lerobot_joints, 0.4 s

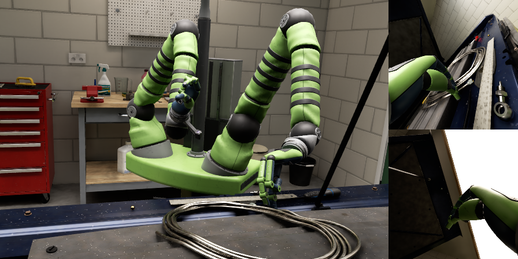R joints -85 52 -37 128 23 -108 -28, 470 210 247, 93 28 25, -34 34 88, 8, tips 17 25 147, 15 63 144, 6 33 82. L joints 21 4 -23 134 -63 -46 -1, 530 497 25, 61 16 -78, -78 34 -53, 7, tips 16 -24 147, 15 -60 144, 6 -33 79. Torso joints 439. Camera 1301 707 368, -86 -47 -22, -49 87 5
{"right_j1.pos": -85.3, "right_j2.pos": 51.7, "right_j3.pos": -36.7, "right_j4.pos": 128.2, "right_j5.pos": 23.4, "right_j6.pos": -108.0, "right_j7.pos": -27.8, "right_grip.pos": 7, "right_thumb_x.pos": 17.2, "right_thumb_y.pos": 24.6, "right_thumb_z.pos": 146.5, "right_index_x.pos": 15.1, "right_index_y.pos": 62.6, "right_index_z.pos": 143.8, "right_middle_x.pos": 5.9, "right_middle_y.pos": 33.5, "right_middle_z.pos": 81.9, "left_j1.pos": 21.2, "left_j2.pos": 3.8, "left_j3.pos": -22.8, "left_j4.pos": 133.6, "left_j5.pos": -63.3, "left_j6.pos": -46.0, "left_j7.pos": -0.8, "left_grip.pos": 6, "left_thumb_x.pos": 16.1, "left_thumb_y.pos": -24.2, "left_thumb_z.pos": 146.8, "left_index_x.pos": 14.7, "left_index_y.pos": -59.9, "left_index_z.pos": 144.1, "left_middle_x.pos": 6.1, "left_middle_y.pos": -33.1, "left_middle_z.pos": 79.1, "t1.pos": 438.7}

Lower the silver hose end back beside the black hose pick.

{"right_j1.pos": -85.3, "right_j2.pos": 51.7, "right_j3.pos": -36.7, "right_j4.pos": 128.2, "right_j5.pos": 23.5, "right_j6.pos": -108.0, "right_j7.pos": -27.9, "right_grip.pos": 6, "right_thumb_x.pos": 15.8, "right_thumb_y.pos": 18.8, "right_thumb_z.pos": 144.6, "right_index_x.pos": 15.0, "right_index_y.pos": 62.8, "right_index_z.pos": 143.9, "right_middle_x.pos": 6.0, "right_middle_y.pos": 33.4, "right_middle_z.pos": 82.1, "left_j1.pos": 20.9, "left_j2.pos": -2.7, "left_j3.pos": -22.5, "left_j4.pos": 135.6, "left_j5.pos": -67.5, "left_j6.pos": -42.4, "left_j7.pos": 3.1, "left_grip.pos": 5, "left_thumb_x.pos": 14.8, "left_thumb_y.pos": -23.9, "left_thumb_z.pos": 146.7, "left_index_x.pos": 15.1, "left_index_y.pos": -58.2, "left_index_z.pos": 144.1, "left_middle_x.pos": 6.1, "left_middle_y.pos": -33.3, "left_middle_z.pos": 81.0, "t1.pos": 438.7}
